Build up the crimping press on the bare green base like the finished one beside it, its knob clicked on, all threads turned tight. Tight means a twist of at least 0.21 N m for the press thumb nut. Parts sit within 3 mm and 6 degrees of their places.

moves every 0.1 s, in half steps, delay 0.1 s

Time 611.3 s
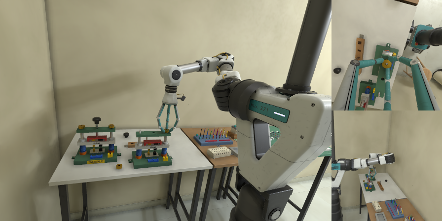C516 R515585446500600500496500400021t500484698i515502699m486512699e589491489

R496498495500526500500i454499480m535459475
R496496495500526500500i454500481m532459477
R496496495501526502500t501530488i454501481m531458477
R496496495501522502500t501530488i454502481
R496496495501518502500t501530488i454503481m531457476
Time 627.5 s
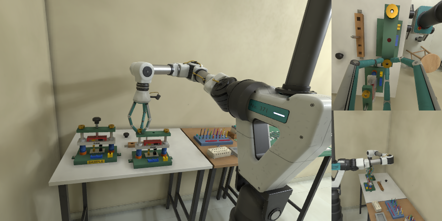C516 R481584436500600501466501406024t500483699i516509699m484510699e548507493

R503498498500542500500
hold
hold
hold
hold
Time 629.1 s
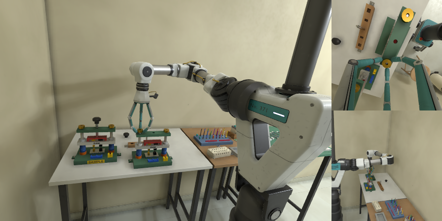C516 R481584436500600501535500406034t500477699i520511699m480513699e548508493

R502498499500346500500m499499500
R502498499500346500500e503506500
R502496496500346500500
R502496496500346500500
R503496498500348500500
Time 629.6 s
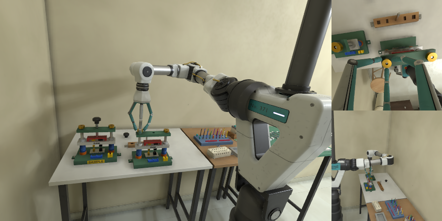C516 R481584436500600500599500484035t500476699i520512699m479512699e548509493

R503498498500348500500
R502498499500348500500
R502498499500346500500
R502496499500346500500
R503496498500346500500
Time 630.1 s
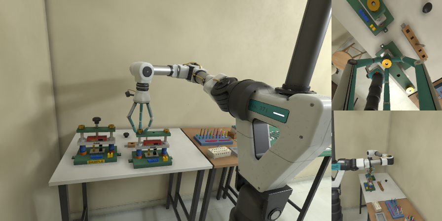C516 R481584436500600500564500577035t500476699i520512699m479512699e548509493

R503496498500346500500e503504500
R503498498500346500500
R500498497500346500500
R502498499500346500500
R503498498500348500500
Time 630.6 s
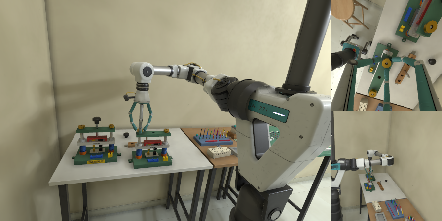C516 R481584436500600500464500593035t500476699i520512699m479512699e548510494

R503496498500348500500
R503496498500346500500
R500496497500346500500
R500498497500346500500e500508500
R502498499500356500500t500502500i499499500m502499500
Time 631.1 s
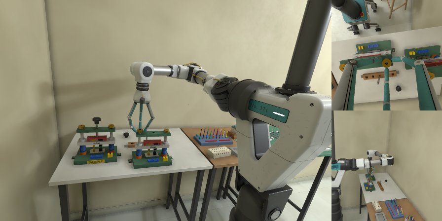C516 R481584436500600500401500516035t500476699i520512699m479512699e548511494

R503498498500398500500t500504500i497498500m504498500
R503498498500448500500t500504500
R503498498502502499500t500504500i497498500m504498500
R503496498500544500500t500499500i497498501m504498500
R502496499500590500500t500499500m504497500
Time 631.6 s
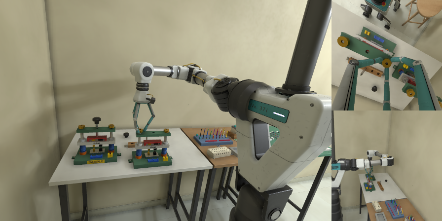C516 R481584436500600500402500482027t500479700i518510699m484510700e548512494

R503498498501624502500t500504499i497499499m503497499
R503498498500646500500t500510498i489495496m510493496
R503498498500656500500t500515496i483491493m517489493
R503496498500662500500t500510497i488493496m512490495
R502496496500662500500e503498500
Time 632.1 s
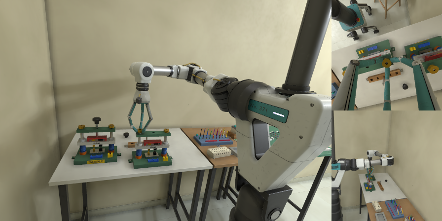C516 R481584436500600500428500569023t500482699i516509699m486511699e548510494

R502496496501664502500
R502496496501662502500
R502496496501662502500t500510496i488493495m513489494
R500496497500662500500t500510497i489494496m512490495
R500496497500664500500i488493495m513489494
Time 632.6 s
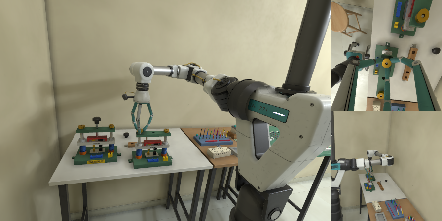C516 R481584436500600500530500596023t500482699i516509699m486511699e548510494

R500496497501664502500t500512497i486492495m514488494e506492501
R500496497501664502500t500513496i484491494m516486493
R502496499501662502500t500514495i483490493m517486492
R502496499501662502500e510494503
R502496499501664502500
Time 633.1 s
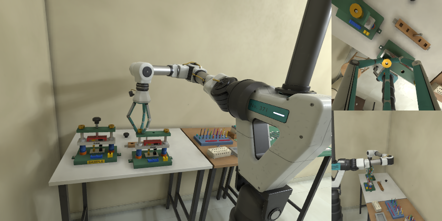C516 R481584436500600500599500516023t500482698i515509699m486511699e548509493

R502496499501664502500
R502496499500664500500
R502494499500662500500
R502494499500662500500
R502494499501662502500e506494501
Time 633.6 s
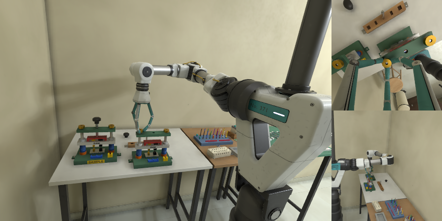C516 R481585436500600500558500418023t500482698i515509699m486511699e548508493

R502496499501664502500
R502496499501664502500
R502494499500656500500
R502494499500622500500
R502494499500580500500
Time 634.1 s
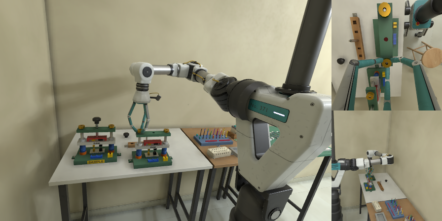C516 R481585436500600500457500410023t500482698i516509699m486510699e548507493

R503494498500542500500
hold
hold
Rt500514496m516485493
hold
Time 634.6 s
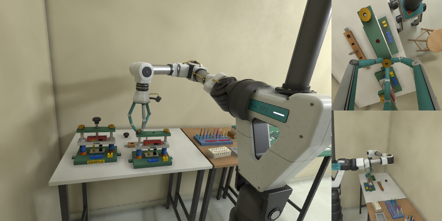C516 R481585436500600500441500419023t500482698i515509699m486510699e548507493

Rt500509498i489494496m510488495
hold
hold
R504496499500498500500t500505498i495497498m506494497
R503496500500492500500t500501500i500499500m501500500
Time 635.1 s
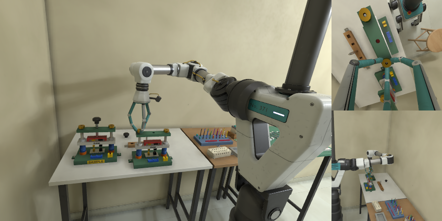C516 R481585436500600500441500419024t500481699i516509699m485510699e548507493

R503496500500478500500t500499500i501500500m500501500
R502496499500458500500t500498500i501500500m499501500
R503496498500422500500t500498500i501500500m498501500
R503498498500388500500t500497500i502500500m498501500e504506502
R503498498500364500500t500498500m498501500
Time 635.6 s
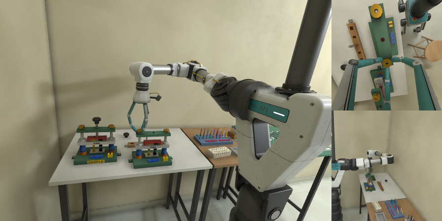C516 R481584436500600500474500403030t500478699i518511700m483512700e548507493

R503498498500352500500i502501500m497501500
R502498496500348500500
R503498498500346500500t500499500m498500500
R503498498500346500500m498500500
R502498499500346500500i501500500
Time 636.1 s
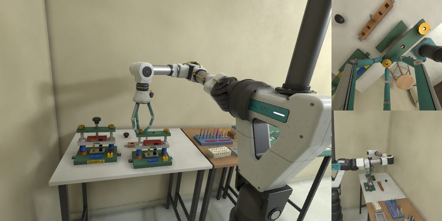C516 R481584436500600500569500428034t500477699i520512700m480513700e548508493

R502498499500346500500e504506502
R500498497500346500500m500499500
R502496496500346500500
R503496498500346500500
R503496498500346500500
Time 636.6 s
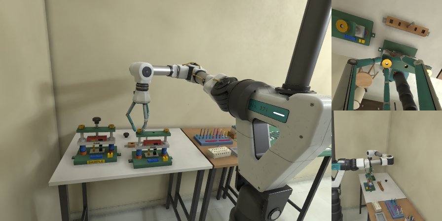C516 R481584436501600500597499524035t500476699i521512700m479512700e548510493

R503498498500346500500
R502498499500346500500
R502498499500346500500
R502496499500346500500e507502503
R503496498500346500500
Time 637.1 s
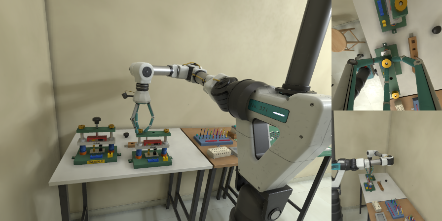C516 R481585436500600501527499596035t500476699i521512700m479512700e548510494

R502496496500346500500
R503498498500346500500
R503498498500346500500
R503498498499346498500
R503496498499346498500
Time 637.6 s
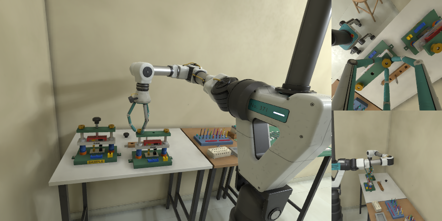C516 R481585436500600500429500571035t500476699i521512700m479512700e548510494

R500496497500346500500e503506500
R500498497500346500500
R502498499500354500500t500502501i497499500m503498500
R503498498500396500500t500504501i495498500m505497500
R503498498500448500500t500504500
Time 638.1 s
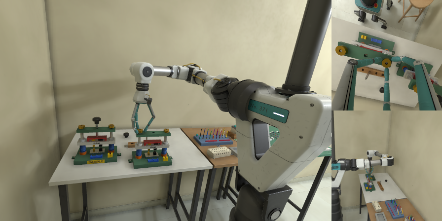C516 R481585436500600500402500480030t500478700i519511700m482510700e548511494

R503496498500504500500t500506500i496497500m505497500
R503496498500546500500t500506500i500499500m501500500
R503496498500590500500t500503499i496497498m505497498
R503498498500624500500t500508496i488494495m512492495
R500498497500646500500t500514494i480490492m518487492
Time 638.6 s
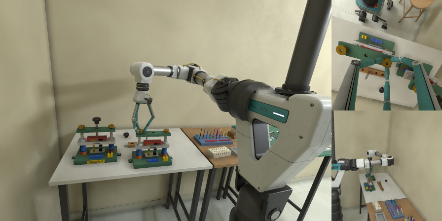C516 R481585436500600500401500512025t500482699i517509699m485510700e548511494

R502496499500656500500t500515495i479490493m519486492e502498499
R503496498501660502500i481490493
R503496498501662502500
R503496498500664500500
R503496498500664500500m518487492
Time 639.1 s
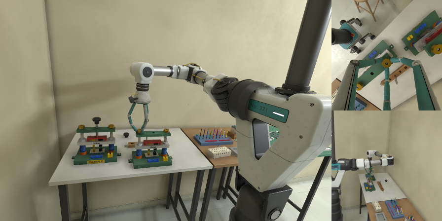C516 R481585436500600500475500597023t500482699i515509699m485510699e548511494

R502496499500664500500
R500496497501662502500
R500496497501662502500e507496503
R502496499501662502500i481491493m517486492
R502494499500664500500
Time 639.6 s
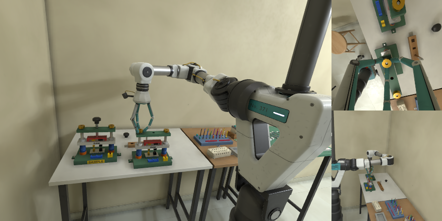C516 R481585436500600500568500574023t500482699i515510699m485510699e548510493

R502494499500664500500
R500496497500664500500
R503496498501662502500e506494501
R503496498501662502500i483489493
R503494498501662502500
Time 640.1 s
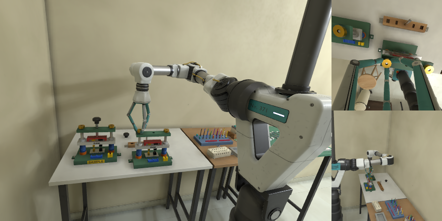C516 R481585436500600500596500472023t500482699i514510699m484509699e548509493

R502494499500664500500
R500494497500664500500
R502494499500664500500
R502494499501662502500e506494501
R502494499501662502500
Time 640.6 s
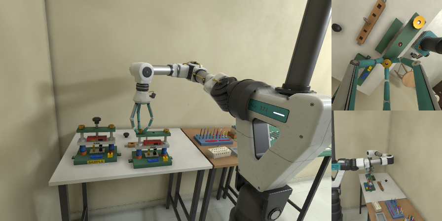C516 R481585436500600500517500401023t500482699i515510699m484509699e548508493

R502494499501656502500
R502494499500622500500
R502494499500580500500
R502494499500542500500
hold
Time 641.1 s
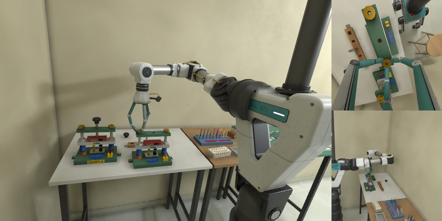C516 R481585436500600500444500417023t500482699i515510699m485509699e548507493

hold
hold
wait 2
R502494499500496500500t500507498i491495497m509493497
R502494499500490500500t500501500i500500501m500500501
R502494499500476500500t500499500i501500500m499500500
